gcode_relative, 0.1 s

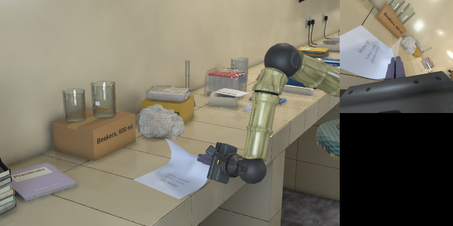R 596 3 82, 37 -91 -18, -37 -32 87, 2. Camera 976 1323 638, -20 -94 -28, -98 21 -1

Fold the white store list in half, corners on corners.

G91 G1 X5.3 Y4.4 Z-3.9 A-0.9 B3.1 C2.0 S0.0
